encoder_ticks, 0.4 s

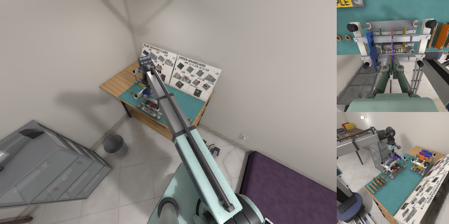R joints -59 98 162 162 0 -98 59, 452 665 219, 0 0 -100, 0 -100 0, 0. Torso joints 647. Base. Camera 15 210 826, 47 32 -82, 56 -83 0
1378,3164,162,162,2045,933,2716,0,647,0,0,2048

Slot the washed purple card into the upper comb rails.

1377,3156,162,161,2045,941,2717,0,647,0,0,2048
